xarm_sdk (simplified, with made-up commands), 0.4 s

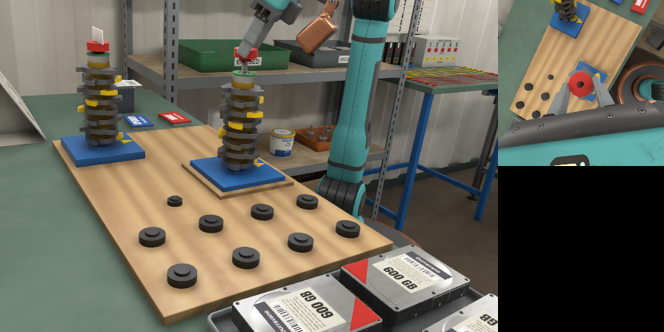R 518 291 1134, 35 -28 -89, -62 -78 0, 43. Camera 833 1107 1255, -35 -86 -38, -93 35 8
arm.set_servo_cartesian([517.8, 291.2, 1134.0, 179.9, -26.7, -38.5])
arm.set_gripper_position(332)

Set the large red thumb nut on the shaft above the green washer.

arm.set_servo_cartesian([517.2, 291.3, 1122.5, 180.0, -26.7, -38.5])
arm.set_gripper_position(236)
